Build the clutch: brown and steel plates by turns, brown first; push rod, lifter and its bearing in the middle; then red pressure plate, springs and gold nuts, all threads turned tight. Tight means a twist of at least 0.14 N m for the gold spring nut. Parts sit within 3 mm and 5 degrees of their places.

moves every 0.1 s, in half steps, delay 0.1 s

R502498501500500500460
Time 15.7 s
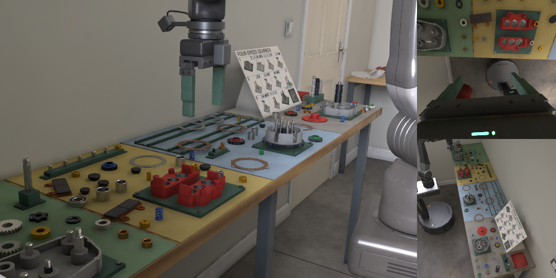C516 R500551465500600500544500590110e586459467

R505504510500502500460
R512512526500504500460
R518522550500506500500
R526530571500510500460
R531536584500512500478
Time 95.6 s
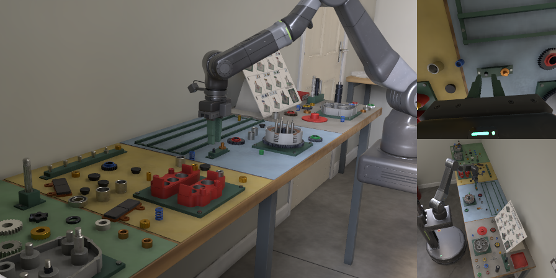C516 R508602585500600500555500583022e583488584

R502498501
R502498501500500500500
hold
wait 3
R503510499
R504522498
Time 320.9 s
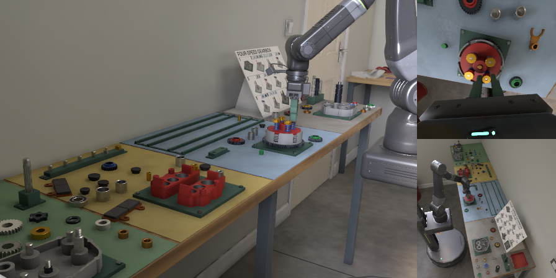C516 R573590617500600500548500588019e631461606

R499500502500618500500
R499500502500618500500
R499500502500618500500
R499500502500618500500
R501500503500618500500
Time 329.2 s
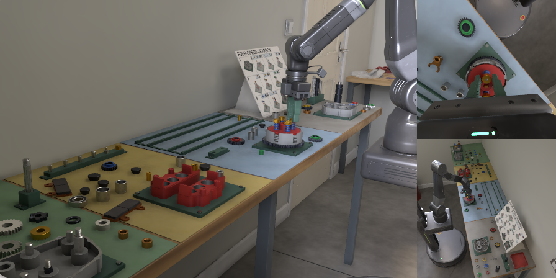C516 R572590617500600500537500407026e631461606

R502480501500430500500
R500482500500408500500
R500488500500396500500
R500496500500392500483
R502500501500392500500
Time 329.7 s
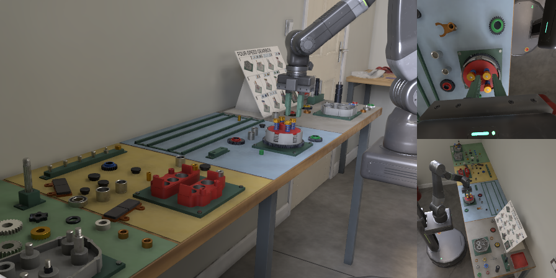C516 R572587617500600500594500466026e634460606

R503500499499390502500
R503500499499390502500
R502500501500392500500
R500502500500394500500
R500502500500398500500
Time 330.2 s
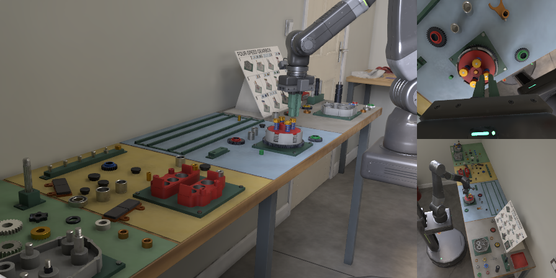C516 R572587617500600499571500570008e634460606

R502500501500420500500
R502500501500446500500
R502500501500472500500
hold
hold
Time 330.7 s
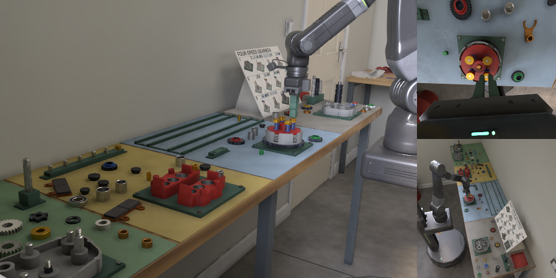C516 R572587617500600500543500590008e633460606

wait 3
R500506500
R500514500
R502518501502500501500
R502518501502502501500
R502520501500510500500
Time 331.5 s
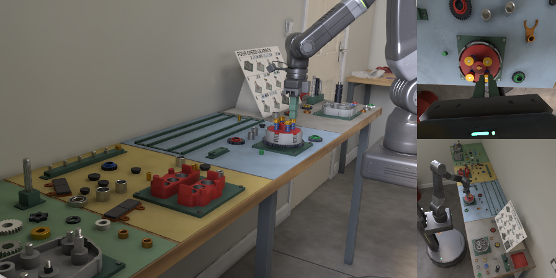C516 R572589617499600500543500590008e632460606

R502522501498522499500
R502524501498528499500
R502524501500532500500
R503524499500556500500
R503524499500584500500
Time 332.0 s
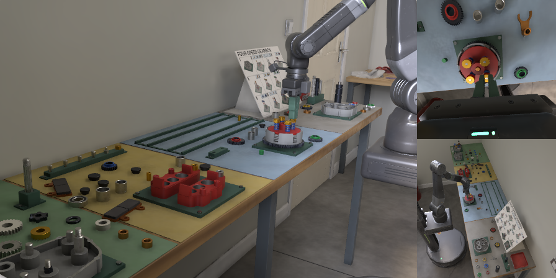C516 R572589617499600500563500577008e632461606

R503524499498596499500
R503524499498598499500
R503524499500598500500
R503524499500598500500
R501524498498600499500
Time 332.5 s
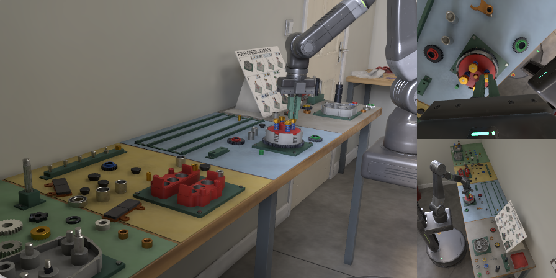C516 R572589618500600501600500501008e632461606

R499524497498600499500
R499524497500598500500
R499524497500598500500
R498524499500600500500
R498522499500594500500
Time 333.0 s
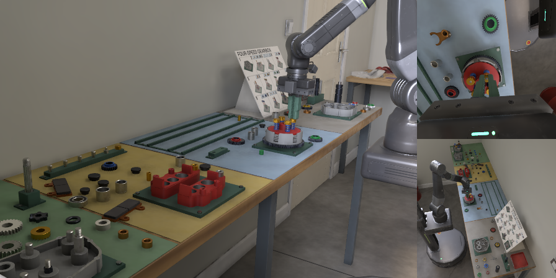C516 R573589617500600500555500417008e632461606

R498514499500558500500
R498504499500522500500
R497494501
R499486502
R502488501
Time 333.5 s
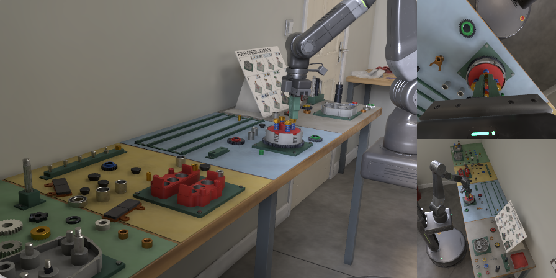C516 R572588617500600500532500405008e634460606

hold
hold
hold
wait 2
R499500497500480500500
R497498493500454500500
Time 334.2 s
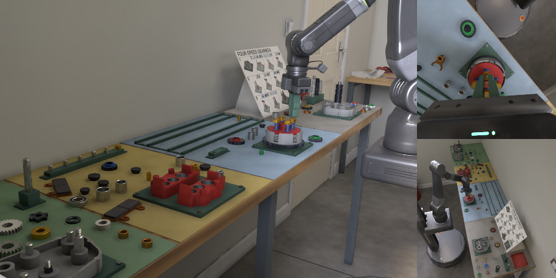C516 R572587617500600500533500406008e634460606

R495498490500424500500
R493500486500400500500
R491500485500390500500
R491500485500388500500
R493500486500386500500
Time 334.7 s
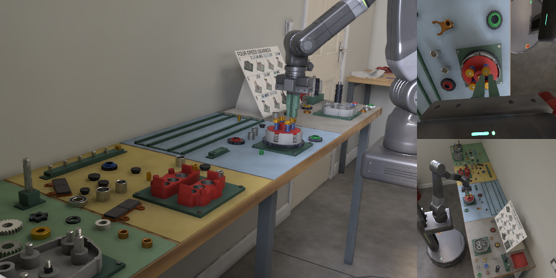C516 R570587614500600500592500462008e633460605

R493500486500386500500
R493502486500386500500
R493502486500392500500
R493500488500414500500
R495500492500440500500
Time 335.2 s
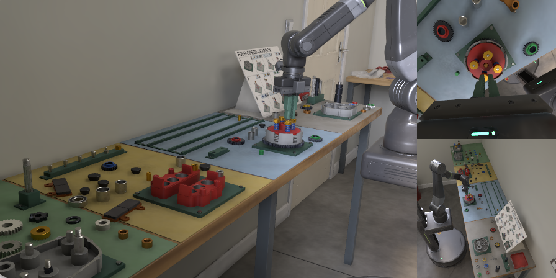C516 R567587609500600500576500565008e631461603

R499500497500470500500
hold
hold
R502500501498500499500
hold
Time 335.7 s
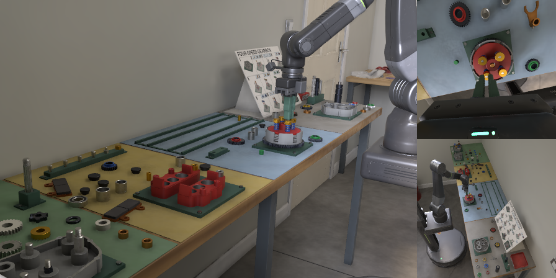C516 R567587609500600500567500575008e630461603

hold
hold
R502506501
R502514501
R502518501502500501500
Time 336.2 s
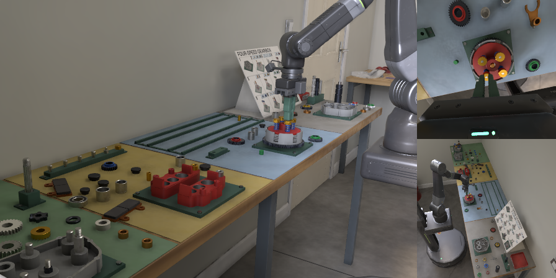C516 R567589609500600500567500575008e629462603

R502518501502492501500
R502520501500458500500
R502520501498420499500
R502520501500402500500
R502520501500400500500
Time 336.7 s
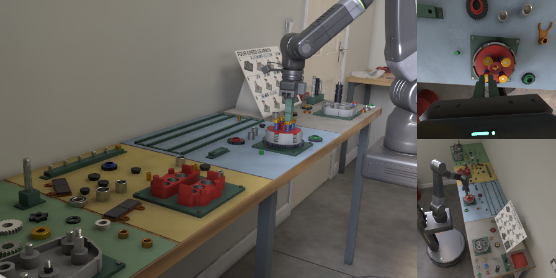C516 R567589609499600500513500599008e629462603

R502520501501400498500
R502520501501398498500
R500520500500398500500
R500520500500398500500
R500520500500398500500
